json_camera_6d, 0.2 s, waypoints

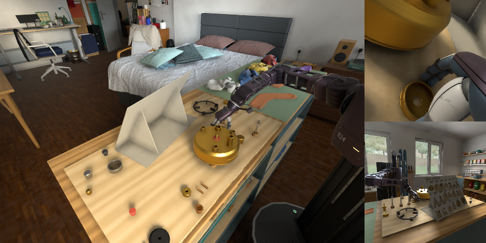R 197 37 896, 1 82 57, -96 17 -23, 64, tips 13 1 105, 20 78 105, 5 77 105, -8 33 56, -17 32 50. Base. Camera 573, -1 -82 -58
{"arm": {"position": [0.197, 0.037, 0.896], "rotation": [0.284, 0.547, -0.787, -0.959, 0.168, -0.229], "gripper": 0.064, "thumb": [0.013, 0.001, 0.105], "index": [0.020, 0.078, 0.105], "middle": [0.005, 0.077, 0.105], "ring": [-0.008, 0.033, 0.056], "little": [-0.017, 0.032, 0.050]}, "base": [0.000, 0.000, 0.000]}

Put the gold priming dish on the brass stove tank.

{"arm": {"position": [0.198, 0.038, 0.897], "rotation": [0.284, 0.548, -0.787, -0.959, 0.166, -0.230], "gripper": 0.064, "thumb": [0.013, 0.001, 0.105], "index": [0.020, 0.078, 0.105], "middle": [0.006, 0.077, 0.105], "ring": [-0.008, 0.033, 0.056], "little": [-0.018, 0.032, 0.049]}, "base": [0.000, 0.000, 0.000]}
